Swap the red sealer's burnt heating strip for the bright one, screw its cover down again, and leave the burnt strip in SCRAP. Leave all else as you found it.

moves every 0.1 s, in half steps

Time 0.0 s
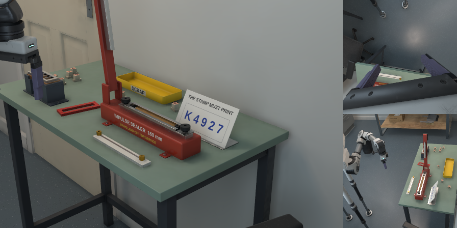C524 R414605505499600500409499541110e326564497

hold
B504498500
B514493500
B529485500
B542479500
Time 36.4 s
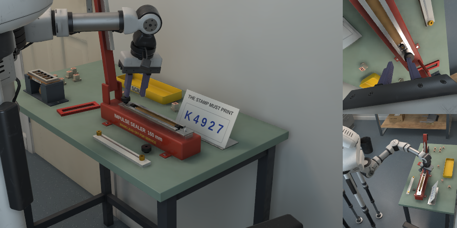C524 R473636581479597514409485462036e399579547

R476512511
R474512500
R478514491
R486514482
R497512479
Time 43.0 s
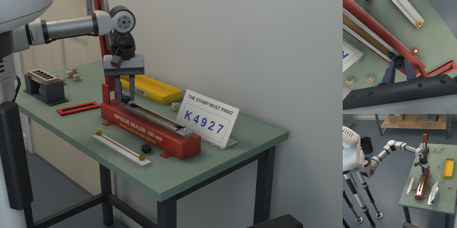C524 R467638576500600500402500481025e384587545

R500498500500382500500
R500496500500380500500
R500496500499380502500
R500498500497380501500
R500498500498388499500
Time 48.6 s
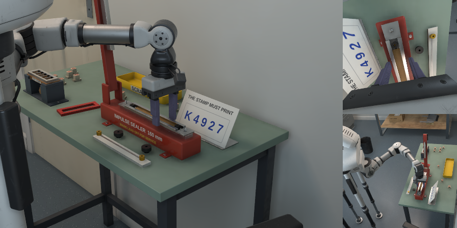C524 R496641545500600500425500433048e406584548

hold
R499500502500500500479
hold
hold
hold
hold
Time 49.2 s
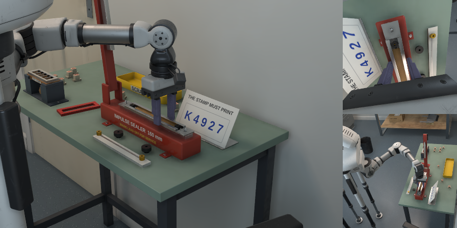C524 R495641545500600500425500433038e406584548

hold
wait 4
R502488501
R500478500
R501472498
R501474498
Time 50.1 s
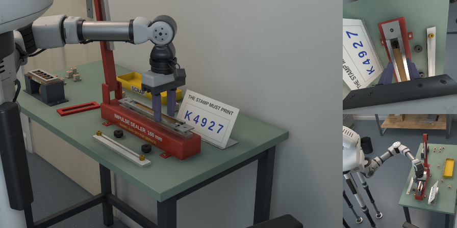C524 R496637545500600500425500433035e406583548

R500482500
hold
hold
hold
R506486487500484500500
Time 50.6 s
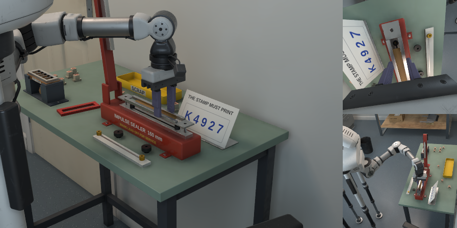C524 R496635545500600500426500433035e406582548

R510474473500468500500
R514476462502454501500
R515492457500448500500
R517500454500444500500
R517500454500444500500
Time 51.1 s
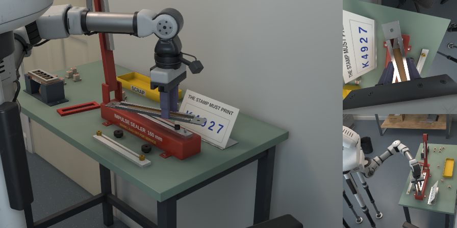C524 R499632536500600500456500410035e409576547

R517498454500444500500
R517500454500444500500
R517500454498444499500
R517500454500442500500
R517500454499442502500e528494496
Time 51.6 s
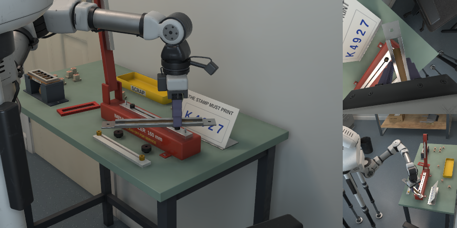C524 R504632525501600500504500400035e416571545

R517500454499444502500e534514502
R519500455500444500500e532514501
R518500457500444500500
R516504460500442500500
R512514465497446501500e524506499
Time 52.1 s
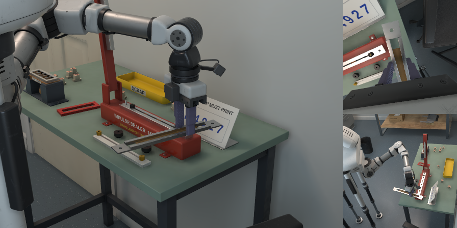C524 R509633513500600501556501417035e424570544

R508544472499462502500e525538509
R508574479500480500500e526552511
R506594487500494500500e520550510
R503592495e511546509
R498572499
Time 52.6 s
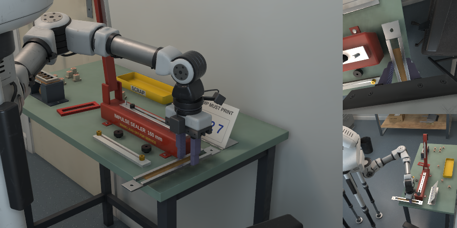C524 R510652509500600501566500425035e429581546

R499544502500500500512
R500518500
R500506500
hold
hold
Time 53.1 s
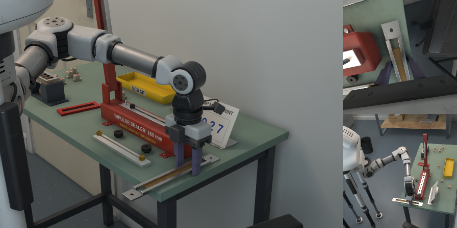C524 R510656509500600501566501425047e429584547

hold
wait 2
R500460500
R500422500
R500398500
R498404503500500500479
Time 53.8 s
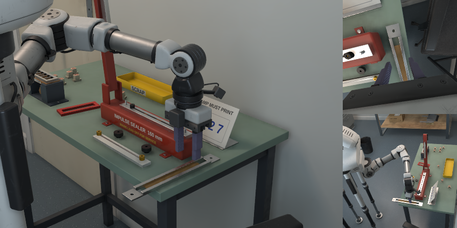C524 R510646509500600501566500425047e428578546

R495420527
R489442555
R484470578
R481492590
R482504597
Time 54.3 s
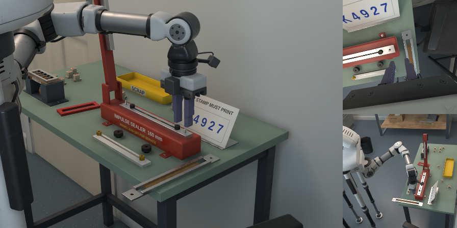C524 R507631520500600500566500425026e420574546

R482506593
R488504561
hold
R499500502
hold
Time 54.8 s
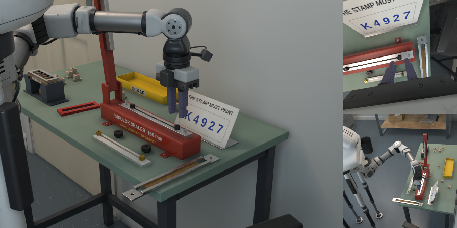C524 R504632535500600500566500425026e415575546

hold
R500520500500500500497
R501540503
R501548503
R500538500
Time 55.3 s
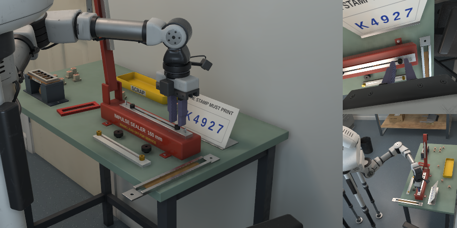C524 R504639536500600500566500425023e415578547

R498520499
R500506500
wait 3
R500500500
hold
hold
R500500500500500500484
hold
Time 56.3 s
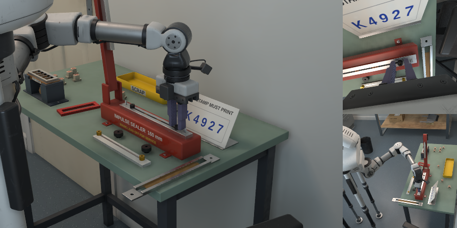C524 R504640536500600500566500425022e415579547

hold
hold
hold
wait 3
R500490500
R500480500
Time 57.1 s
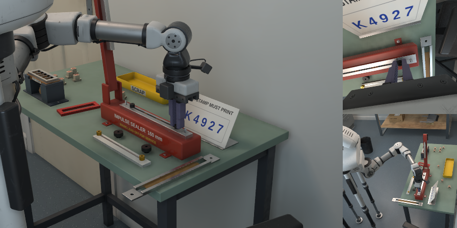C524 R504639536500600500566500425013e415579547

R500472500
R500474500
R500482500
hold
hold
hold
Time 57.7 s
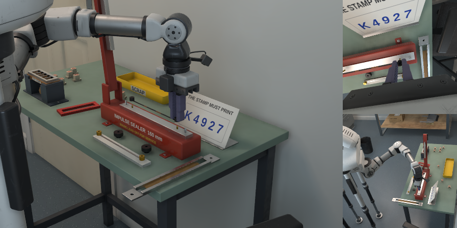C524 R504635536500600500566500425013e415577547

R492464490e492488497
R481432478e483474494
R459436456
R439470436
R427492424
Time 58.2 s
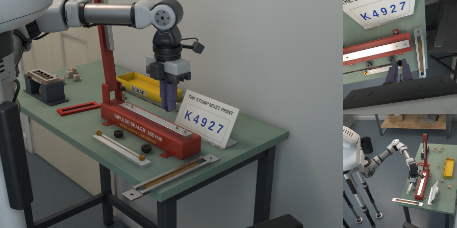C524 R497625528500600501566500425013e408572545

R427498421
R427500421
R426502423
R424502422
R425502420
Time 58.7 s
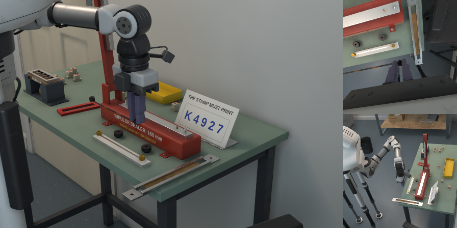C524 R479624508501600501566500425013e395568543

R427502421e461496490
R427502421e463496491
R431500429e470496491
R456500454
R482500479
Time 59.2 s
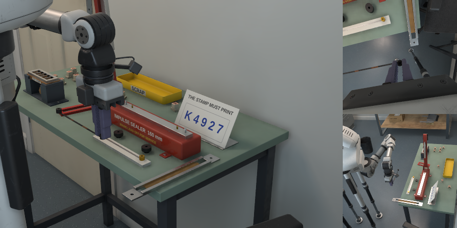C524 R463624491501600501566500425013e387567540

hold
hold
hold
B502502500
B505507500
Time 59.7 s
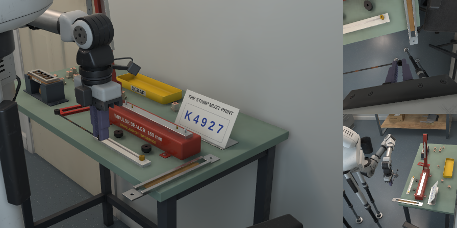C524 R462624490500600500566500425013e387567540

B509512501
B512517501
B516521501
B519526500
B523530500
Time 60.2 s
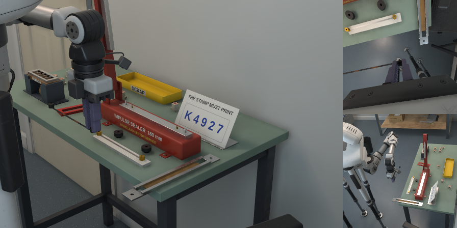C524 R456624501500600500566500425013e381567550

B525534501
B528537501
B530539501
B532542501
B533544501
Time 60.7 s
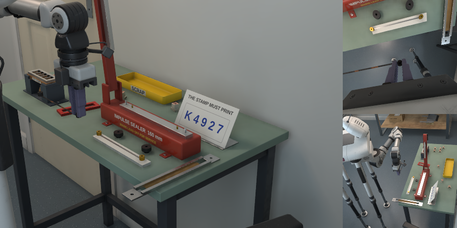C524 R443624523500600500567500426013e370567571

B534546501
B534547501
B535547502
B535547502
B535546501
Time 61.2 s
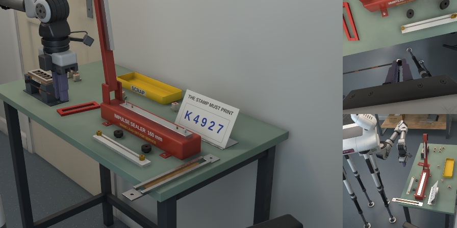C524 R430624546500600500567500426013e354567596

B534545501
B532543501
B530540501
B528538501
B526535501
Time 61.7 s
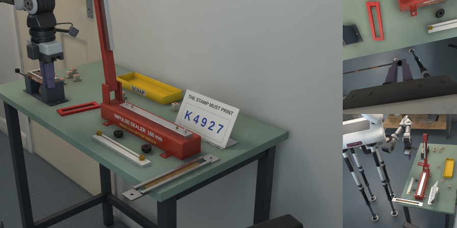C524 R416624570500600500567500426013e341567619

B523531501
B520527501
B517522501
B514518500
B510513500
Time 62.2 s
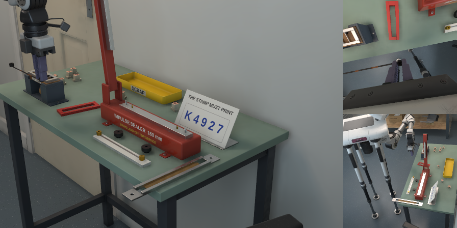C524 R408624584500600500568500426013e332567633

B507509500
hold
hold
hold
hold
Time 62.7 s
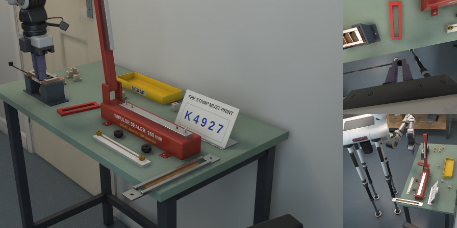C524 R407624587500600500568500426013e331567636

hold
R490498515
R489498517
hold
hold
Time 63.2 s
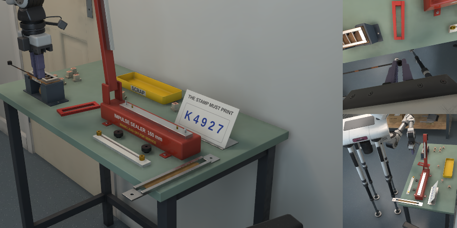C524 R405624589500600500568500426013e328568636

R500500500
hold
hold
R517500541
R535500583499502502500
R549500606
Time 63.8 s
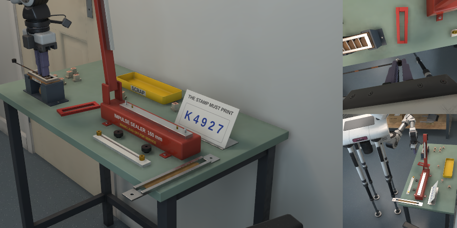C524 R407624594500600500567500426013e327570636

R555500605
R563500599504500498500
R571500594505502496500e542512517
R581500586506502494500e558510517
R588500581506500494500e565508517
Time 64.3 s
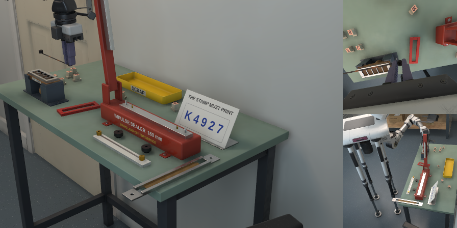C524 R424624621501600501566500425013e335574640

R592500576506500494500
R595500571506500494500
R604500556506500494500
R612500540506500494500
R617500517506500494500
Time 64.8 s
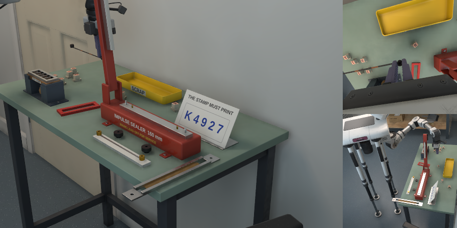C524 R448624637505600505567500426013e356574643

R616500495504500493500
R616498473505500492500
R613498460
R611498454506500494500
R611500451506500494500
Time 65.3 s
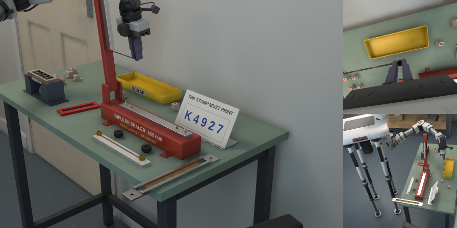C524 R476624632509599508567500426013e382574639

R610500453504502493500
R601500455503500495500
R567500469502500497500
hold
hold
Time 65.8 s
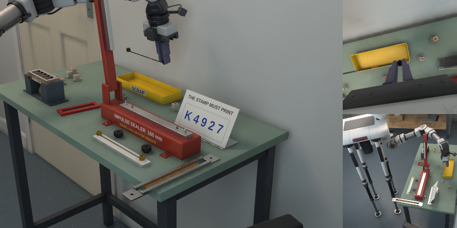C524 R496625624512599511567500426013e400574631

hold
R501500498
R503522499
R505560503e505534508
R507590504e504552512
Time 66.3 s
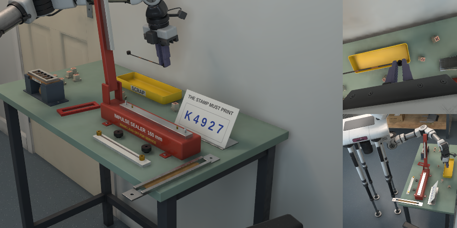C524 R496627624512599511567500425013e400577631

R507598504e503552511
R503590502
R502580501
R500564500
R500544500
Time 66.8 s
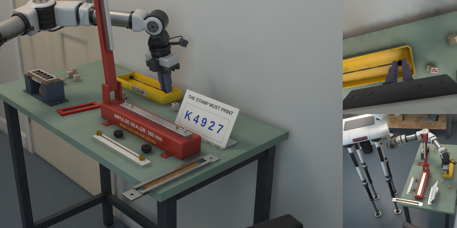C524 R497651625512599511567500425013e401588633

R500524500501500498510
R500508500501500498508
R499502502
hold
hold
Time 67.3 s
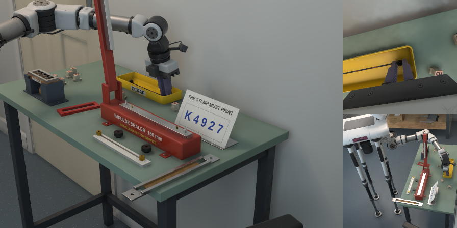C524 R497654625513599512566500425021e401590634

hold
hold
hold
R500454500
R500408500
R498378499500500500500
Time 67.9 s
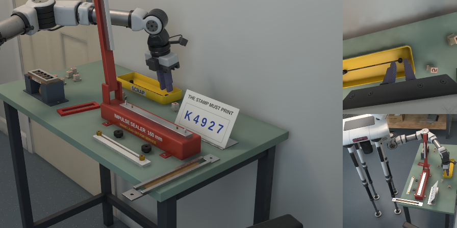C524 R497646625513598511567500425021e401585633

R492386502
R465404514499500502500
R434428527498500503500
R407460539497500505500
R396486541497500505500
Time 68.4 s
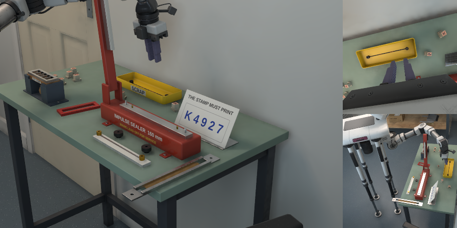C524 R488625628512599511567500425021e390574636

R391502543495500504500
R389502541495500504500
R386502535497500505500
R385502522497500505500
R384502501494500506500e395504510
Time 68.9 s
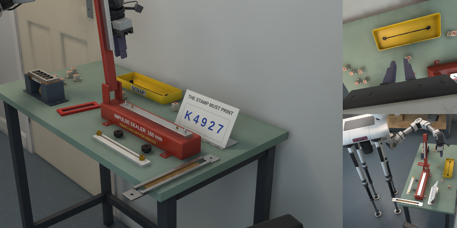C524 R457624637508599507566500425021e363574642

R385500480494500506500e401506504
R393502456496500507500
R399502439497500505500
R406502427496500507500
R408500424494500506500
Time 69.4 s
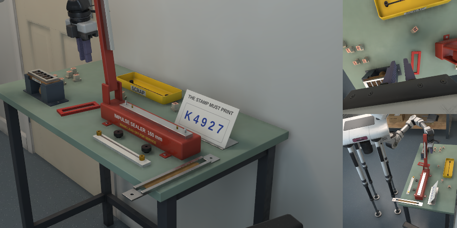C524 R430624626504600504566500425021e340573641

R412500419494500506500
R417502415495500504500
R433502404497500505500
R454502393497500505500e496486495
R480500386
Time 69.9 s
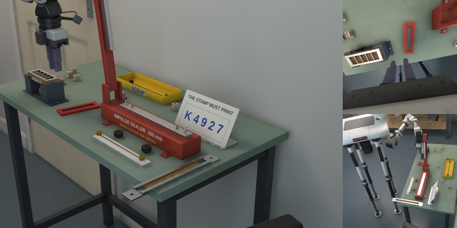C524 R412624603501600501566500425021e329571637

R501500382e568470507
R516500380e604484518
R521502388497500501500e622502520
R515502427e589508513
R507500469e537504504
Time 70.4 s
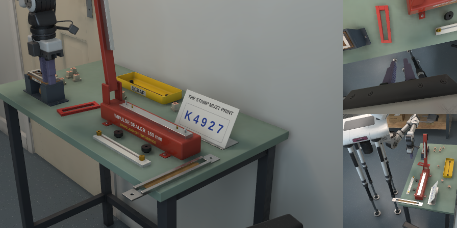C524 R415625577500600501566501425021e350567640

Re506504501
hold
hold
hold
hold
B498497500
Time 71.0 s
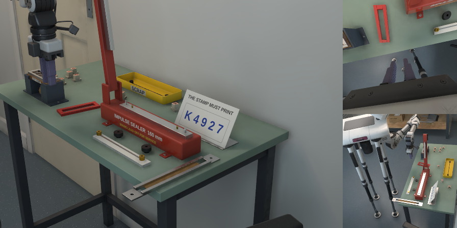C524 R415625577500600500566500425021e351568640

B495493500
B491488500
B488484500
B484479499
B481475499
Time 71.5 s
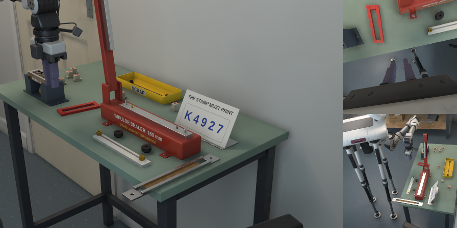C524 R419625570500600500566500425021e355568633

B478471499
B475467500
B472464500
B470461499
B469458499
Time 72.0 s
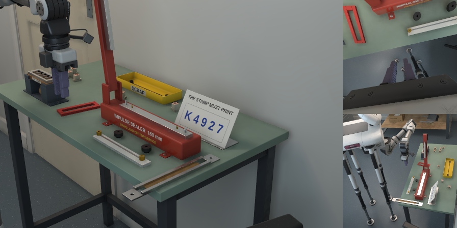C524 R429625553500600500566500425021e366568615

B467456499
B466455500
B465454499
B465453499
B464453499
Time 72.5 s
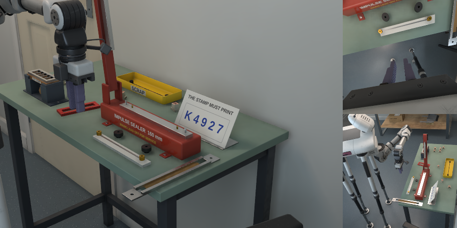C524 R444625526500600500566500425021e381568590

B465453499
B466455499
B467456499
B468459500
B470461500
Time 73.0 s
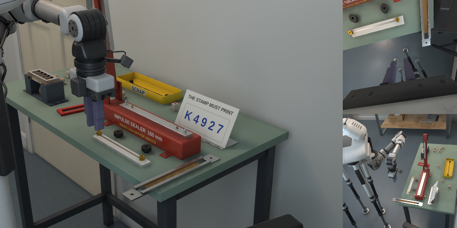C524 R459625501500600500566500425021e395568565

B473464499
B476467499
B478471499
B481475500
B484479500
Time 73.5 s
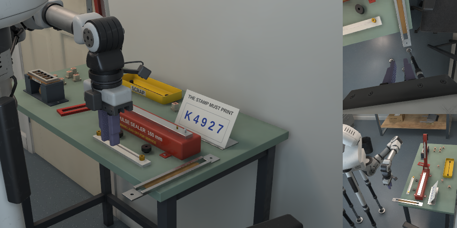C524 R469625483500600500566500425021e405568547

B488484500
B492489500
B496494500
hold
hold
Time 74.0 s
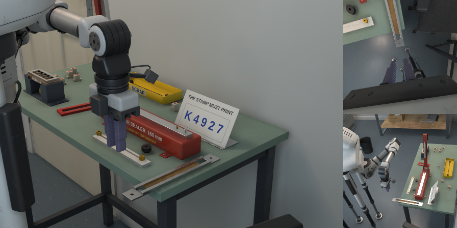C524 R472625478500600500566500425021e408568542

hold
hold
hold
R511506540500500500505
R523512580
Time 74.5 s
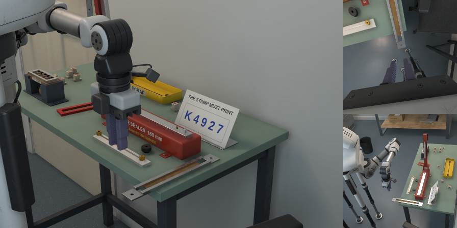C524 R472625480500600500566500424021e407569542

R529514605
R529514605500498500500
R529514605
R530516603e477534507
R527528600
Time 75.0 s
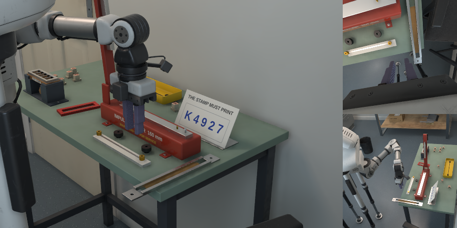C524 R480629509500600499566500425026e397578544

R525544589
R516570557
R507586526
R501564506501500498500
hold
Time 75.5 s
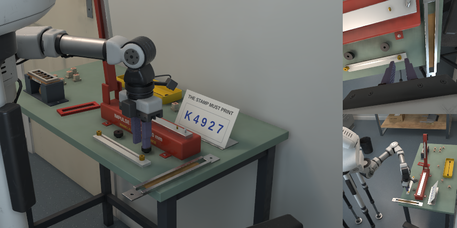C524 R482644519500600499566500425026e396587546

R500502500
hold
hold
R500520500500500500497
R501540503
R501548503500502500500
